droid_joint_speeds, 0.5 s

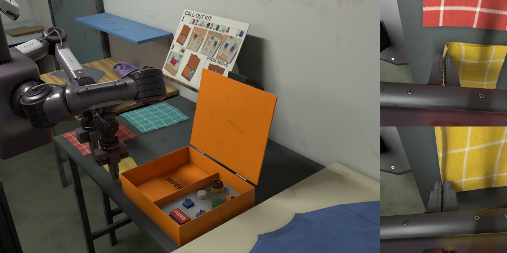R joints 101 39 -126 133 -63 -12 -82, 300 -148 807, 0 0 -100, 98 -18 0, 3. L joints 98 18 -118 119 -64 -5 87, 333 51 806, 0 1 -100, 98 -17 0, 3. Torso joints 685. Base. Camera -310 -1326 1646, 57 69 -45, 75 -66 -6

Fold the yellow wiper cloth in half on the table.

[-0.01, -0.01, 0.00, 0.00, 0.00, -0.01, 0.01, 0.73, -0.01, 0.00, -0.01, 0.01, 0.00, -0.01, 0.00, 0.73, -0.003, 0.000, 0.000, 0.000]
